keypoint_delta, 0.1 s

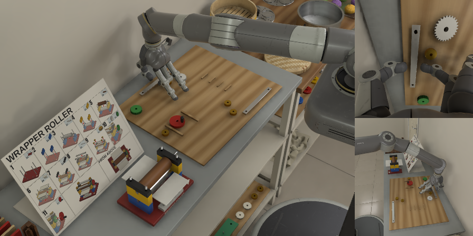R -106 1377 1546, 0 100 0, 77 0 -64, 30, tips 0 -28 158, 30 125 157, 0 25 160, -30 123 158. Base. Camera 1397, -1 71 70, 100 2 0

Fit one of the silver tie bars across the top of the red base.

R501510500503500497496500503t500500500i500500500m500500500r500501499 B500500500
